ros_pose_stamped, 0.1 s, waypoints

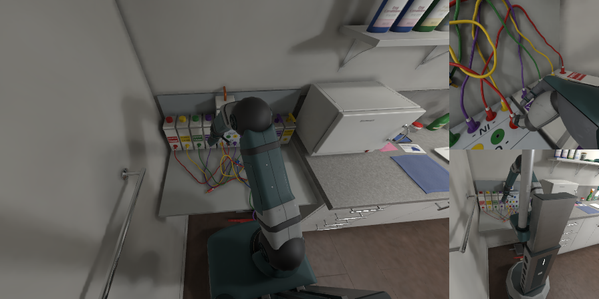R 669 83 983, 58 -49 -65, 5 81 -58, 13, tips 15 27 124, 15 66 125, 6 44 74. Base. Head -10 49. Camera 17 160 1661, 64 -11 -76, -17 -99 0
pose: {position: {x: 0.6690, y: 0.0826, z: 0.9827}, orientation: {x: -0.072, y: 0.904, z: -0.296, w: 0.299}}
gripper: {position: 0.0127}
thumb: {thumb_x: 0.0146, thumb_y: 0.0270, thumb_z: 0.1245}
index: {index_x: 0.0152, index_y: 0.0658, index_z: 0.1254}
middle: {middle_x: 0.0065, middle_y: 0.0436, middle_z: 0.0742}
base: {forward: 0.0000, left: 0.0000, turn_left: 0.000}
head: {pan: -0.169, tilt: 0.861}

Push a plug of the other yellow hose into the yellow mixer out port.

pose: {position: {x: 0.6641, y: 0.0834, z: 0.9927}, orientation: {x: -0.072, y: 0.904, z: -0.296, w: 0.299}}
gripper: {position: 0.0123}
thumb: {thumb_x: 0.0144, thumb_y: 0.0271, thumb_z: 0.1246}
index: {index_x: 0.0145, index_y: 0.0664, index_z: 0.1254}
middle: {middle_x: 0.0064, middle_y: 0.0437, middle_z: 0.0741}
base: {forward: 0.0006, left: 0.0000, turn_left: -0.001}
head: {pan: -0.171, tilt: 0.861}
